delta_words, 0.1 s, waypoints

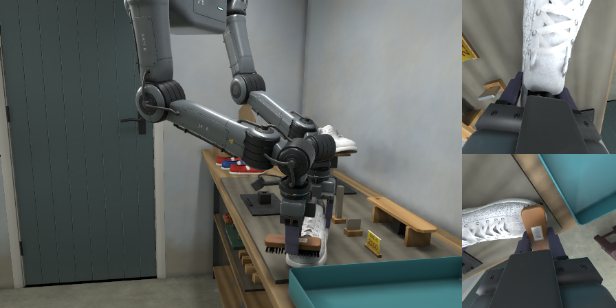R 150 380 833, 4 99 14, -29 15 -95, 35. L 239 402 1026, 0 100 0, -95 0 31, 64. Base. Camera 463, 0 21 98, 100 -2 0

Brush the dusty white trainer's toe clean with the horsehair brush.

R left 5 down 2 near 14 tipleft 1 close 10 L right 0 tipaway 0 close 6 B500499500
